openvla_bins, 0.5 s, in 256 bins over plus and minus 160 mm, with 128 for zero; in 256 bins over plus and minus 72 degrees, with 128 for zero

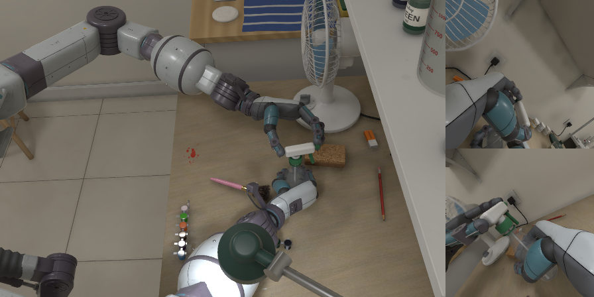R 181 63 1274, -2 -45 89, 100 -8 -2, 5, tips 21 42 151, 30 69 151, 6 65 153. L 182 -10 1162, 24 82 -52, -96 26 -3, 69, tips 22 -11 154, 32 -100 155, 4 -100 154. Camera 1062, -7 -67 -74

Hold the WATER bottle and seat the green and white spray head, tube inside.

128 128 128 128 128 128 0 128 128 128 128 128 128 128 128 128 121 105 142 128 128 128 187 127 136 128 127 118 128 129 119 128
